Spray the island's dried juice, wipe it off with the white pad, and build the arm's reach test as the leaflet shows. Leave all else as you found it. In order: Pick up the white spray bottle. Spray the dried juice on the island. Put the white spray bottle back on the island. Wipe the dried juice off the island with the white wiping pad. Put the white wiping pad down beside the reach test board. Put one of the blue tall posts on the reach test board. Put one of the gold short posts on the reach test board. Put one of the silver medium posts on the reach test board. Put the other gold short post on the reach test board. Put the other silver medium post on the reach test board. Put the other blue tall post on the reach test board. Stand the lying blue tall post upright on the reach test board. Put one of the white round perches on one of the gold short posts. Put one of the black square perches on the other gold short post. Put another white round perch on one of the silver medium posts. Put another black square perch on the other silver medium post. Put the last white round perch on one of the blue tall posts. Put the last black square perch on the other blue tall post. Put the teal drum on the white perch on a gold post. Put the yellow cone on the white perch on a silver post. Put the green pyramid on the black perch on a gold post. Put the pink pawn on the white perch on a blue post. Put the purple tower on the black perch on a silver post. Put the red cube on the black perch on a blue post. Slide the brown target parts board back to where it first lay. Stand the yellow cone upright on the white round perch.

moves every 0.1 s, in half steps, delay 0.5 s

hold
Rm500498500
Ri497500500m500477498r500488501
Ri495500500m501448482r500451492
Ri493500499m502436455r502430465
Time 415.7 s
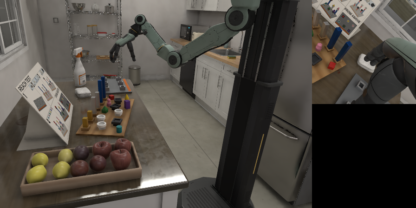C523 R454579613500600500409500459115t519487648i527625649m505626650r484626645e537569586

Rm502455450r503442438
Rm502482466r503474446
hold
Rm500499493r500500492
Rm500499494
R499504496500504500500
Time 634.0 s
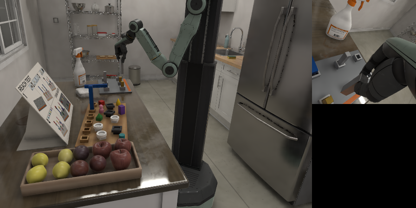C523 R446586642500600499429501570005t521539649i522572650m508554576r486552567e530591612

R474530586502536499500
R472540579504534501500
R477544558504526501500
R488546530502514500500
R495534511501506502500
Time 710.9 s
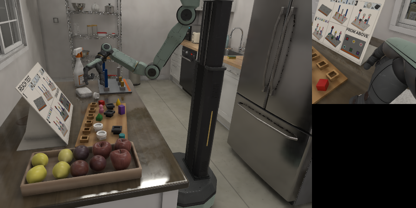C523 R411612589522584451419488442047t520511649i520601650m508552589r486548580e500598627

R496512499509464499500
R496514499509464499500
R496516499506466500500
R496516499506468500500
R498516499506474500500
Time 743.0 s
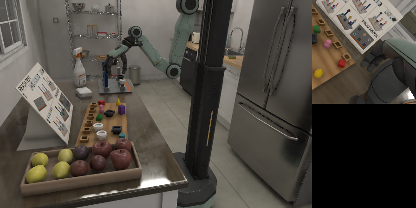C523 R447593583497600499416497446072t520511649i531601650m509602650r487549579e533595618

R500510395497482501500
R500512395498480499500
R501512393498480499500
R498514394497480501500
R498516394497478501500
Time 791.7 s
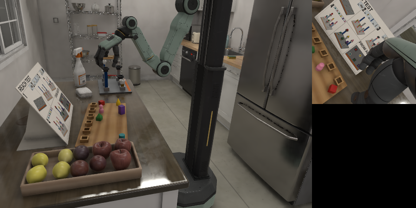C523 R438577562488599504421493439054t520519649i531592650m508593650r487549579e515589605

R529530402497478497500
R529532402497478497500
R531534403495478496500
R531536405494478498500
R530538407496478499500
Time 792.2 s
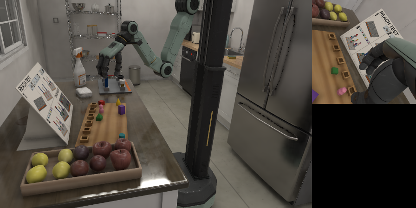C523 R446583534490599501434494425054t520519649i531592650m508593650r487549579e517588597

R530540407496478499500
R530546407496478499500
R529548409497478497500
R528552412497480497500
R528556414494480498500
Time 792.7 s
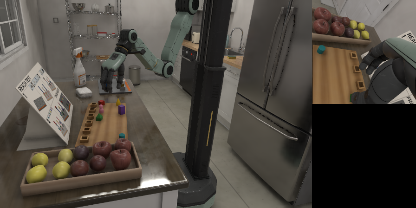C523 R455592506493600497452495413054t520519649i531592650m508593650r487549579e518585588

R528562421496482499500
R525564430496484499500
R514560456496490499500
R506548481496496501500
R501528496
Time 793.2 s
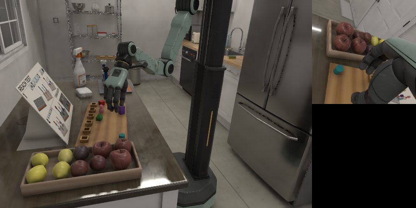C523 R464605480497600496471495404054t520519649i531592650m508593650r487549579e517581577

R499510502498500499500
hold
hold
hold
hold
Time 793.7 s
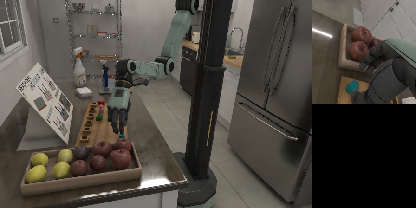C523 R469620465499600494483494402054t520519649i531592650m508593650r487549579e516576570

R497500501
hold
hold
hold
R498510499t500504500i500496500m500496500
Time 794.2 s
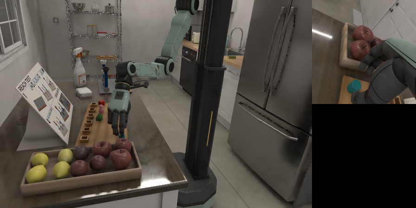C523 R469622465499600493483493402054t520519649i531592650m508593650r487549579e516577571

R498520499t500505500i500495500m500494500
R500524500t500505500i500495500m500494500
R499526502499500502500t500504500i500495500m500494500
R499526502t500504500i500495500m500494500
R500522500t500504500i500495500m500494500
R500512500t500504500i500495500m500494500
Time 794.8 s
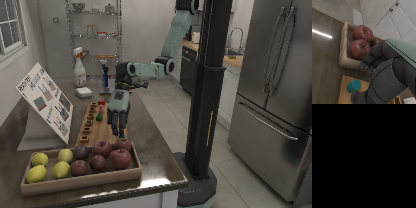C523 R469623465499600493483493402052t520520649i531592650m508592650r487549579e516577571

Rt500505500i500495500m500494500
Rt500505500i500495500m500494500
Rt500505500i500495500m500494500
Rt500505500i500495500m500494500
Rt500505500i500494500m500494500
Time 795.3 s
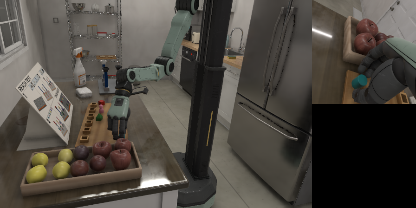C523 R469630465498600493483493402036t520527649i531583650m508582650r487549579e517577571

Rt499500500i500494500m500497500
R500500500t500504499i499498500m500498499
Rt500509498i499498499m499497498r500500498
Rt501513497i499497498m499496497r500500496
hold
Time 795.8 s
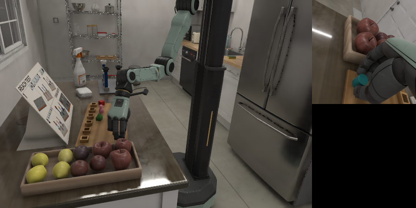C523 R469630465498600493483493402021t520534649i531575650m508572650r487549579e517577571

Rt501512497i499494498m500494498r500500497
R500496500i499493498r500500497
R499476502r500500497
R499452510m500494498r500501497
R496434532t501512497r500501497
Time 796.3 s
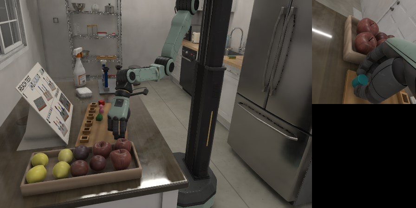C523 R469630465498600493483493402017t520535649i531573650m508571650r487549577e517577571

R492428558501502498500t501513496r500501497
R488434578501504498500r500501497
R486446588501506498500t501513497i498493498
R486456594501506498500r500501498
R486460596503506499500
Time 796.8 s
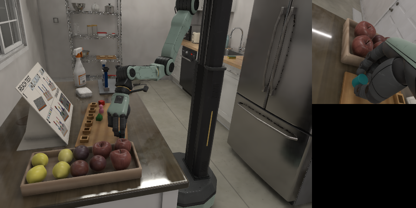C523 R468625465498600493483493402017t520536649i531573650m508570650r487549572e517577572

R487464599503508499500
R487468601503508499500
R486472603503508499500
R485474605503510499500
R486476603503512499500
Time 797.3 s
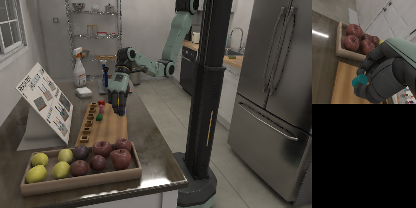C523 R465608487498600492479491403016t520536649i531573650m508570650r487551568e519584584

R486480603503512499500
R487482605503512499500
R487482605503512499500
R485484605503514499500
R485486605503516499500
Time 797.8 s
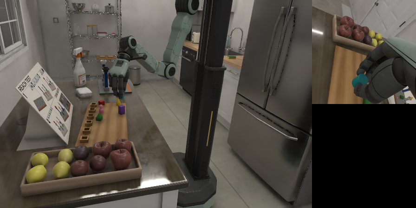C523 R462599515497600492471491405016t520536649i531573650m508570650r487551567e522590598

R487490605503516499500
R487490605503516499500
R487492605503518499500
R487494605503520499500
R487498607503520499500
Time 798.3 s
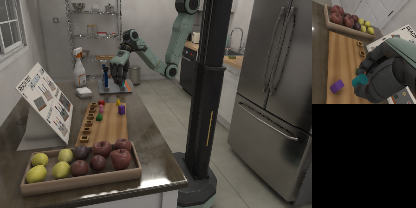C523 R458593544496600492459491409016t520536649i531573650m508570650r487551567e527593609

R487498607503520499500
R487502607503522499500
R489506606503522499500
R489510606503522499500
R487514605504524499500
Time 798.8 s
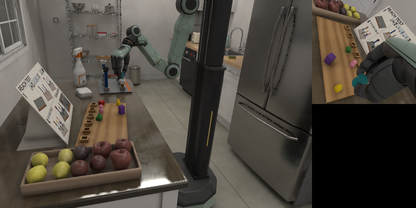C523 R455590573496600493444492417016t520536649i531573650m508570650r487551567e532594617

R488522603504526501500
R489530599502524501500
R491546587503522499500
R492558571503518499500
R495558542502512501500
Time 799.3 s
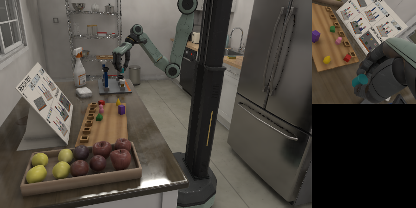C523 R452591603495600494429492430016t520536649i531573650m508570650r487551567e535595623

R499550516
R499530504t500513497r500501500
R500510500
hold
hold
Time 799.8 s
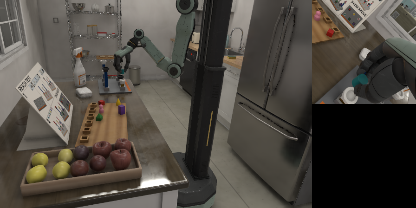C523 R449601628494600495416493447016t520536649i531573650m508570650r487551567e541596624

R499506502503500499500
R497512501503500497500
R498514499501500496500
R500514500
R499514502
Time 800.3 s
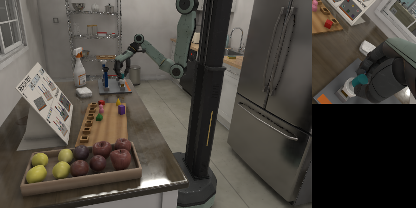C523 R449608630494600496414493449016t520536649i531573650m508570650r487552567e545596623

R499512502
R502508501
hold
hold
hold
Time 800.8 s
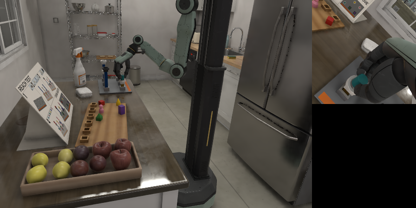C523 R449611630496600498414495449016t520536649i531573650m508570650r487552567e545596623

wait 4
R501500498t500507498i500496499m500497499
Rt500501500i500499500m500499500
Rt500499500i500501500m500501500
hold
Rt500499500i500501500m500501500
R502496501i500501500m500502500
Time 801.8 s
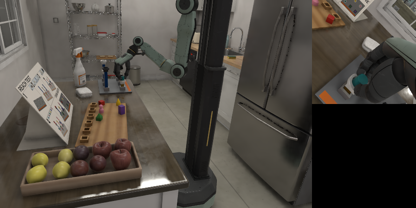C523 R449613631496600498414495449017t520536649i531573650m508570650r487552567e546596622

R502478501t500496500i499505500m500506500r500500501
R500458500t500493499i499508499m500511499r500498505
R502444494500498500500t500492499i500510499m500512499r500499506
R506440481500494500500t500491500i500510500m500512500r500499506
R515448454498486499500t500490500i500510500m500511500r500499506
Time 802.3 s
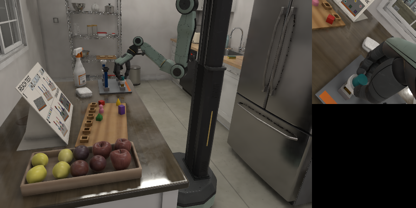C523 R449613631496600498414495449021t520534649i531575650m508572651r487552567e546596622

R523456430498478499500t500494500r500498505
R526470414500472500500t500498500i500503500r500498504
R522484404498468499500
R515498400498468499500
R509506400498466499500
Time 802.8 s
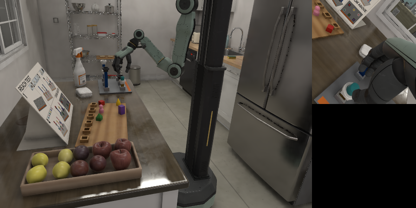C523 R450600627495600498416495446045t520523649i531588650m508587650r487550574e541596624

R505514401496466499500
R500522401496466501500
R495530404497466501500
R492536407497466501500
R487542410496466501500
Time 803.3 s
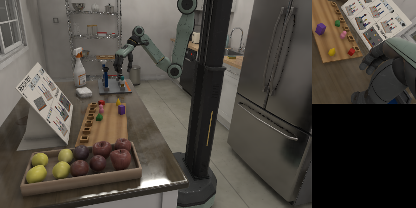C523 R456595602496600497434495425054t520520649i530593650m508593650r487548579e539595623

R483548415496468501500
R480554431497474501500
R483554448497480501500
R490550472497488501500
R497540491
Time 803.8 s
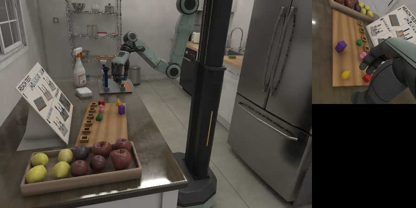C523 R455602576498600495462495407054t520520649i530592650m508593650r487548579e534595619

R501524498
R500508500
hold
hold
hold
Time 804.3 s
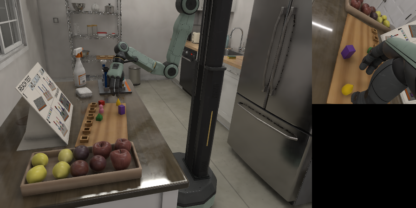C523 R451616561499600494481494402054t520520649i530592650m508593650r487548579e529594616

R502512501t500503500i500499500m500498500
R502526501498500499500t500506500i500495500m500495500
R502532501t500506500m500495500
R502532501t500505500i500495500m500495500
R500530500t500504500i500496500m500495500
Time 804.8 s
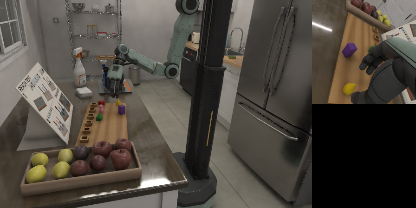C523 R451618561498600494481493402054t520520649i530592650m508593650r487548579e530594616

R500530500t500504500i500496500m500495500
R500530500500502500500t500504500i500496500m500495500
R502526501t500505500i500496500m500495500
R502514501t500505500i500496500m500495500
R500504500t500505500i500496500m500495500
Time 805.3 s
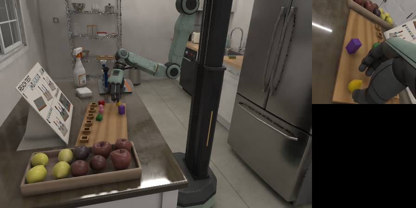C523 R451625561499600493481493402041t520526649i530587650m508587650r487548579e532595617

Rt500505500i500496500m500495500
Rt499505500i500496500m500495500
Rt499505500i500496500m500495500
Rt499500499i500495500m500500499
Rt500503499i500499500m500498499
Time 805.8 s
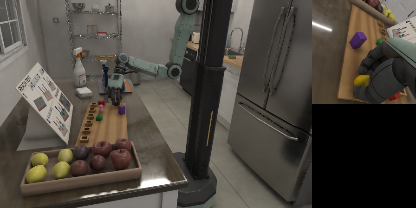C523 R451631561499600493480493402027t520533649i530580650m508579650r487548579e534595617

Rt500508498i500499500m500496499r500500499
Rt501513497i500498499m500495499r500500496
Rt501511498
R500496500i499496499r500500496
R500476500t501508498m500495498r500500497
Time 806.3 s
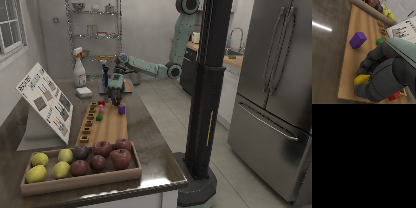C523 R451631561499600493480493402020t519535649i531575650m508575650r487548579e534595617

R497450503i499495498r500500497
R486428518500504500500t501509497r500501497
R476416536500508500500t501510497m499494497r500501497
R467416550500512500500t501511497i499495499r500501497
R461424561501514498500t501512497i499494499r500501497
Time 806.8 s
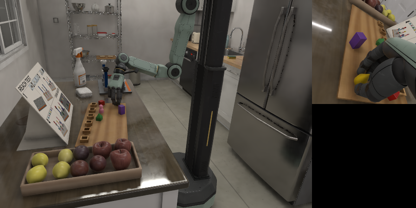C523 R451631561499600493480493402018t520538649i531576650m508574650r487548575e534595617

R456430570501516498500r500501498
R455434574500516500500r500502498
R458440579502518501500
R459446583503522499500
R457452587501524498500
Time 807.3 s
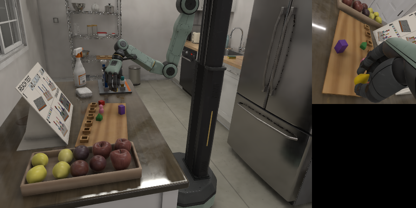C523 R446610570498600492473492404017t520538649i531576650m507573649r487549570e527594617

R459456590501524498500
R460462592503524499500
R461468595502526501500
R464474598502528501500
R466480598502528501500
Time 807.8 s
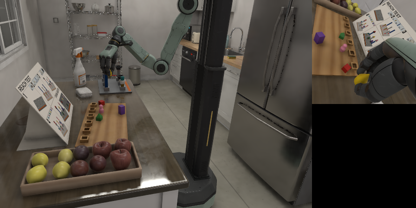C523 R434593592497600493456492411017t520539649i531576650m507573649r487552567e515590622

R470488600502530501500
R471498602503532499500
R474512601502532501500
R478524596502530501500
R485542573502522501500
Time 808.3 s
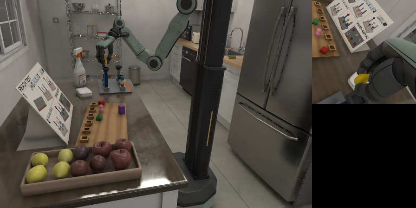C523 R423584618495600494435492424017t520539649i531576650m507573649r487552567e505586631

R492554546502514501500
R498558520504508501500
R499552502
R501532496t501511497i498493498m501495499
hold
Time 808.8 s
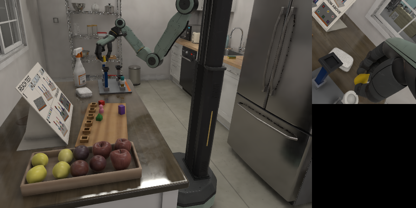C523 R416586646494600495416493446017t520539649i531576650m507573649r487552567e504583641

R500500500500500500500
R500500500
hold
R500504500
R502506501499500497500
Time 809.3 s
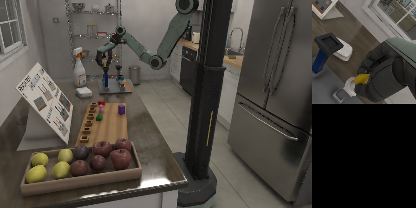C523 R416598650494600497414493450017t520539649i531576650m508573650r487552567e510586640

R501506503497500497500
R499506502497500497500
R499510502
R500512500
R502514501
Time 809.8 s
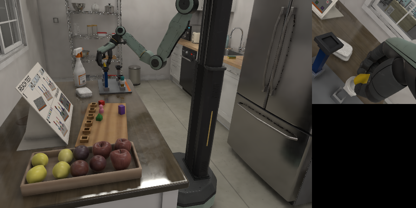C523 R416599650494600496414493450017t520538649i530575650m509574650r487552567e510586640

R502514501
R500508500
hold
hold
Rt500509497i500498499
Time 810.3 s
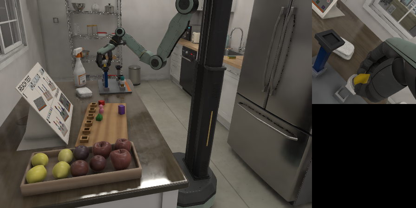C523 R416602650496600495414494450016t520539649i530575650m509574650r487552567e510586640

Rt499497501i500511503m499491494r500500501
Rt499476503i497527504m498480473r500499504
Rt498459501i493541500m498480455r500497507
Rt499464500i492537496m500490451r500498509
Rt501475497i493520496m501500471r500498508
Rt501485496i496509497m501500487
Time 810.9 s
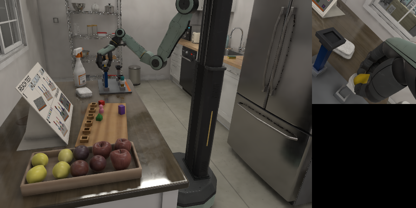C523 R416603650496600495414494450016t520538649i530575650m509573650r487552567e511587640

Rm501500496
Rr500500501
Rt500498500
hold
hold
